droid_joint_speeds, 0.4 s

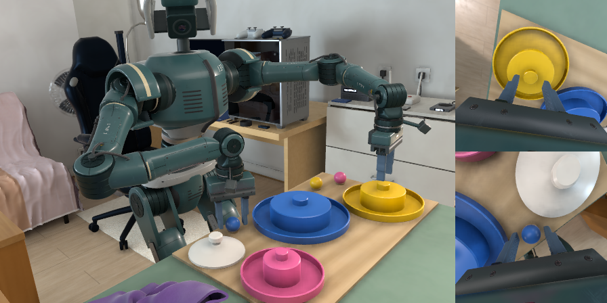R joints 60 46 -72 120 -110 96 -80, 375 -169 36, 0 0 -100, -51 -86 0, 52. L joints 94 26 -101 61 -82 84 -139, 594 197 105, 0 0 -100, 12 -99 0, 48. Torso joints 423. Base. Camera 1022 -797 526, -68 66 -32, 71 71 -5

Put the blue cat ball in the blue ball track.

[-0.03, 0.01, -0.02, 0.00, -0.04, -0.04, 0.00, 1.00, 0.00, 0.00, 0.00, 0.00, 0.00, 0.00, 0.00, 0.57, 0.000, 0.000, 0.000, 0.000]
